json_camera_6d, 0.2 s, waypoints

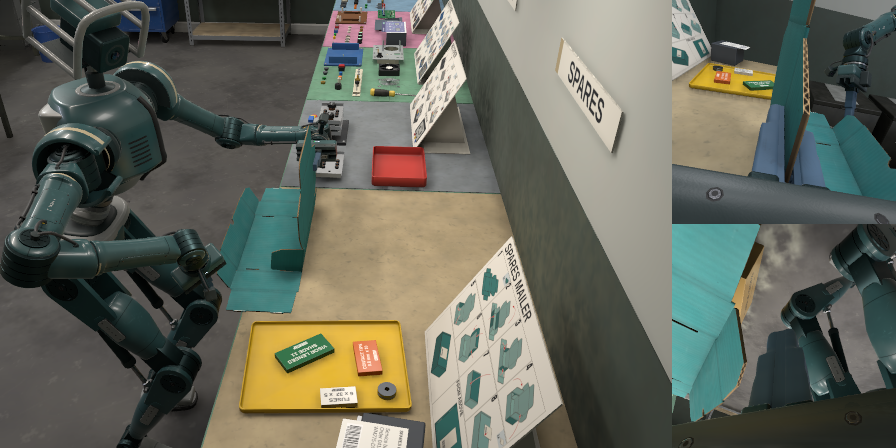R -302 140 1459, 1 44 90, -75 59 -29, 0. L -63 -156 1671, -9 52 -85, -100 -2 9, 3. Base. Camera 944, 0 -84 -54
{"right": {"position": [-0.302, 0.140, 1.459], "rotation": [0.660, 0.671, -0.337, -0.751, 0.595, -0.285], "gripper": 0.000}, "left": {"position": [-0.063, -0.156, 1.671], "rotation": [-0.027, -0.854, -0.520, -0.996, -0.022, 0.089], "gripper": 0.003}, "base": [0.000, 0.000, 0.000]}

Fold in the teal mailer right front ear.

{"right": {"position": [-0.296, 0.119, 1.492], "rotation": [0.656, 0.676, -0.335, -0.754, 0.589, -0.290], "gripper": 0.000}, "left": {"position": [-0.061, -0.153, 1.672], "rotation": [-0.024, -0.841, -0.540, -0.996, -0.027, 0.086], "gripper": 0.000}, "base": [0.000, 0.000, 0.000]}
